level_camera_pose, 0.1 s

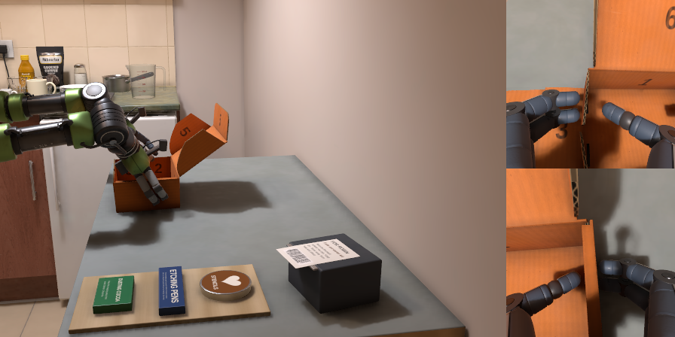R -220 420 1226, 47 88 9, 23 -3 -97, 20, tips 0 -20 128, 12 18 130, -12 17 130. L -274 376 1441, 69 72 3, 12 -7 -99, 25, tips 0 22 129, 12 -21 130, -12 -20 130. Base. Camera 444, 0 27 96, 100 0 0
R445605556547588509523497403020t500500500i500500500m500500500 L431594610569572503512493401025t500500500i500500500m500500500 B500500500

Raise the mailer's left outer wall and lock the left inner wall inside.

R444605557528596498522492403032t500495501i500507501m500507501 L425590619545589496518487402039t500507500i500493500m500492500
